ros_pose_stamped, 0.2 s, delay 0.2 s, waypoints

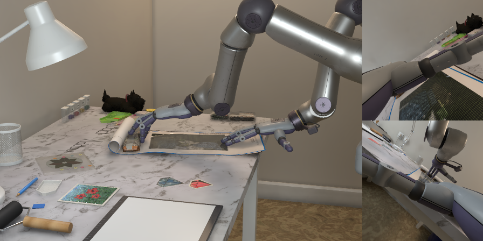R 413 237 698, 27 24 -93, 69 63 36, 106, tips 134 1 35, 32 151 115, 5 162 119, -21 152 115. L 630 423 745, 27 11 -96, -79 -55 -28, 106, tips 135 -3 36, 28 -107 139, 6 -144 130, -16 -101 134. Camera -645 1591 1284, 69 -68 -26, -70 -71 0
right_pose: {position: {x: 0.4128, y: 0.2366, z: 0.6984}, orientation: {x: 0.399, y: 0.898, z: 0.167, w: 0.076}}
right_gripper: {position: 0.1056}
right_thumb: {thumb_x: 0.1341, thumb_y: 0.0010, thumb_z: 0.0348}
right_index: {index_x: 0.0325, index_y: 0.1508, index_z: 0.1147}
right_middle: {middle_x: 0.0055, middle_y: 0.1618, middle_z: 0.1189}
right_ring: {ring_x: -0.0213, ring_y: 0.1518, ring_z: 0.1152}
left_pose: {position: {x: 0.6297, y: 0.4233, z: 0.7453}, orientation: {x: -0.875, y: 0.462, z: -0.093, w: 0.111}}
left_gripper: {position: 0.1056}
left_thumb: {thumb_x: 0.1347, thumb_y: -0.0031, thumb_z: 0.0358}
left_index: {index_x: 0.0276, index_y: -0.1072, index_z: 0.1385}
left_middle: {middle_x: 0.0055, middle_y: -0.1444, middle_z: 0.1302}
left_ring: {ring_x: -0.0163, ring_y: -0.1012, ring_z: 0.1337}

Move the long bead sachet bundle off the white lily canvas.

right_pose: {position: {x: 0.4112, y: 0.2348, z: 0.6945}, orientation: {x: 0.401, y: 0.900, z: 0.156, w: 0.072}}
right_index: {index_x: 0.0326, index_y: 0.1489, index_z: 0.1170}
right_middle: {middle_x: 0.0055, middle_y: 0.1570, middle_z: 0.1225}
right_ring: {ring_x: -0.0209, ring_y: 0.1505, ring_z: 0.1163}
left_pose: {position: {x: 0.6391, y: 0.4324, z: 0.7452}, orientation: {x: -0.876, y: 0.461, z: -0.092, w: 0.109}}
left_thumb: {thumb_x: 0.1337, thumb_y: -0.0006, thumb_z: 0.0349}
left_index: {index_x: 0.0275, index_y: -0.1078, index_z: 0.1383}
left_middle: {middle_x: 0.0055, middle_y: -0.1426, middle_z: 0.1315}
left_ring: {ring_x: -0.0159, ring_y: -0.1013, ring_z: 0.1336}
